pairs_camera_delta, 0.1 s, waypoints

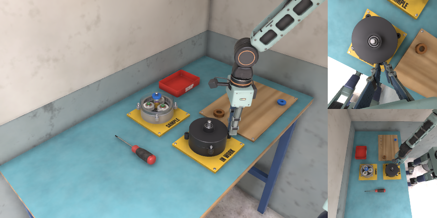R 234 63 979, 1 79 61, -2 -61 79, 15. Base. Camera 1583, -1 -80 -60

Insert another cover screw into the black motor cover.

position x=+0 y=+1 z=+1 rotation rx=-0.1 ry=+0.1 rz=+0.0 grip=+7 | base forward=+0 left=+0 turn_left=+0.0
